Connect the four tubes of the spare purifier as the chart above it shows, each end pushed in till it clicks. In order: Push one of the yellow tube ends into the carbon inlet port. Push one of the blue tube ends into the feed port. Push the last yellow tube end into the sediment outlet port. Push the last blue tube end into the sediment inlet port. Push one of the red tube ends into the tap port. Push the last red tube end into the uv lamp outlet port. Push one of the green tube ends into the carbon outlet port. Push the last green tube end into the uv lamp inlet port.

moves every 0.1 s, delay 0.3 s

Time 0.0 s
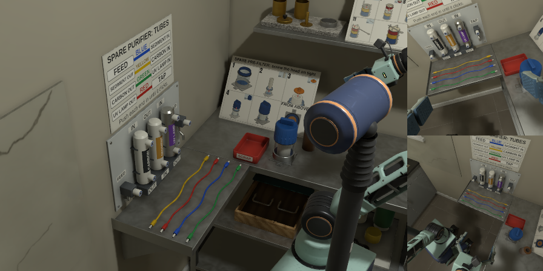C533 R610678600426560531543507590138e642668499

hold
B497497505
B491490518
B483482534
B476475547
B473471553
B474471552
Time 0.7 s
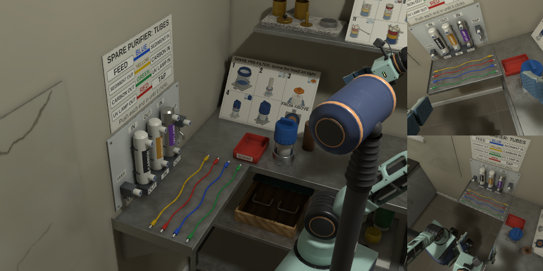C533 R610678601425560527539507592138e648668502

B478476544
B485485529
B494494513
hold
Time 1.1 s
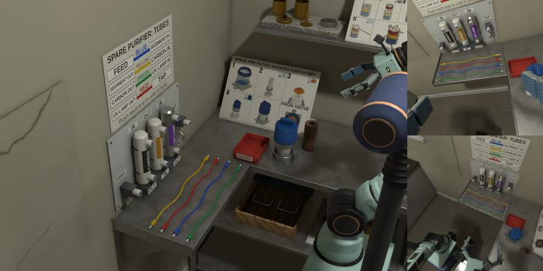C533 R613678607421560515524507597138e664668514

hold
hold
hold
hold
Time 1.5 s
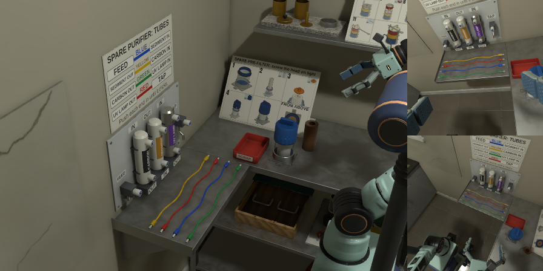C533 R612678607421560514522507597138e667668516

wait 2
R499499501501500500500
R497498501502500499500
R495497502503499498500
R492496503504499498500
R490495505505499497500e491492499
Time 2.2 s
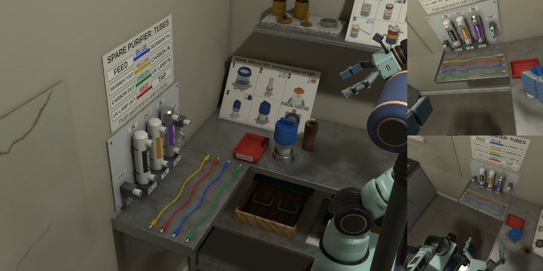C533 R612678607421560514522506597138e666668515

R488494505506499496500e488490498
R485493506508498495500e487490498
R483492507509498495500e487490498
R480491508510498495500e485489498
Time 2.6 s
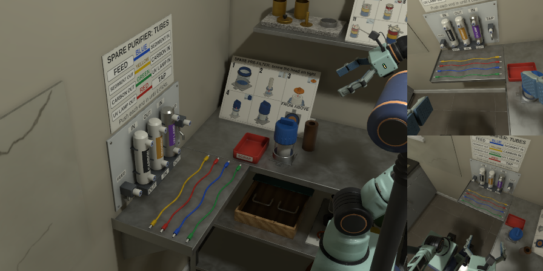C533 R609676609423562517521499598138e663665515

R477492509511497494500e483488499
R475492510512496493500e480488500
R472492511513495492500e478487500
R468493512513495491500e477486500
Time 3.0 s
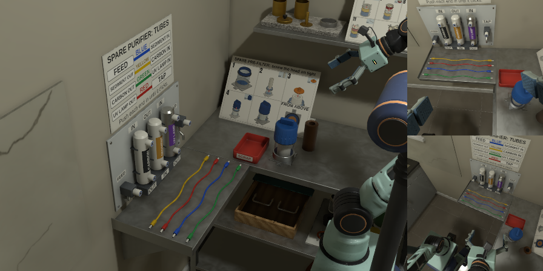C533 R601673612428565524517483597138e656660515

R465494512514494490500e475486500
R462496513515493490500e472487501
R459498514515492489500e470488502
R456501515515492488500e469488503
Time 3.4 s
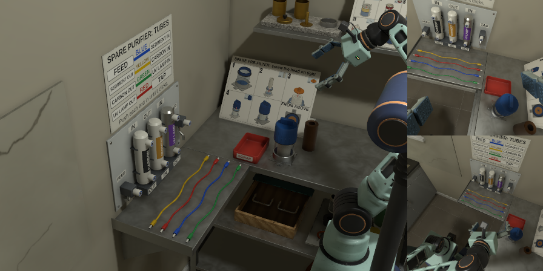C533 R588669617435569531506464593138e646654516

R453504516516491488500e467489504
R449507515516489488500e465490505
R443510513515488488500e463491507
R432514509514486489500e461493509
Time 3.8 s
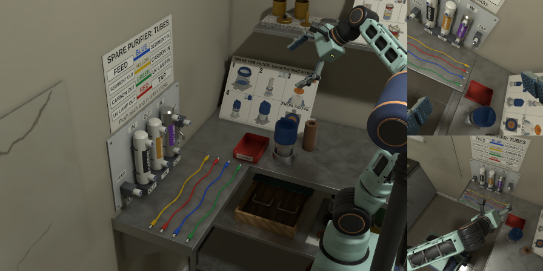C533 R569669623443572540486444582138e631649517

R421518500512485492500e461495510
R417518488508485496500e465497509
R427516478504486498500e473499506
R445512474502488499500e482500504
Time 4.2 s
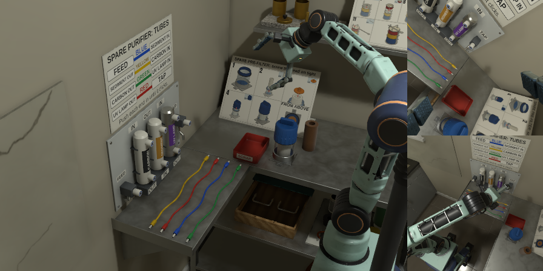C533 R542674628447573544460433563138e614646521

R461508475500490498500e488500502
R471507476499491497500e490500502
R475508477499491497500e491501502
R477509477499491497500
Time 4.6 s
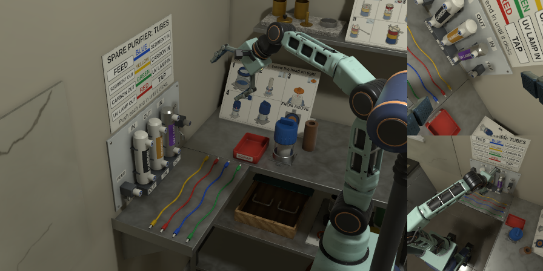C533 R513681619443573538446432550138e604645524

R477509477498491497500
R477509475498491497500
R479509475498491497500
R480508475497491498500e495501508
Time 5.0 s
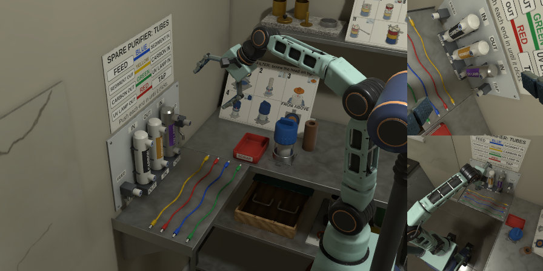C533 R502684609443577529436436543138e600646525

R481507476497490498500e496501510
R481506473496489499500e497501512
R481504470496489499500e498502511
R485501472497490500500e499502510
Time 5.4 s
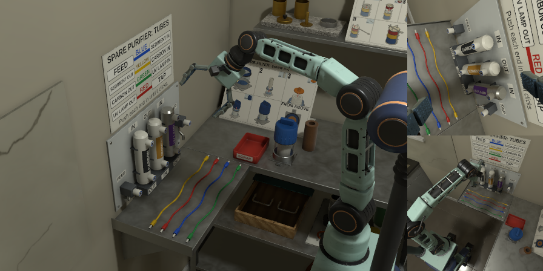C533 R494688600443580520429440536138e597646528

R487499473496489501500e500502510
R487501473494489502500e501502515
R480510470488487505500e501504527
R474520469478487510500e502510543
